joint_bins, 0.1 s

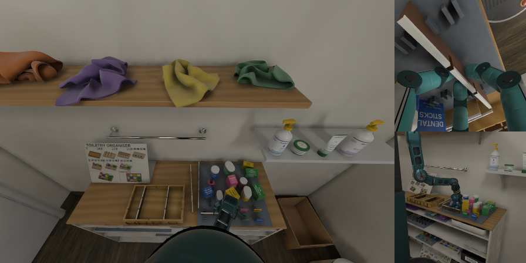R joints 22 -1 85 -6 -62 -144, 368 -85 37, -8 33 -94, -58 75 31, 13, tips 0 -14 152, 13 7 153, -13 7 153. Torso joints 824. Base. Head 8 44. Camera 111 11 943, 71 10 -69, 14 -99 0

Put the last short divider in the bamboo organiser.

128 128 128 128 128 128 0 128 129 128 127 127 128 129 127 128 128 128 128 128 128 128
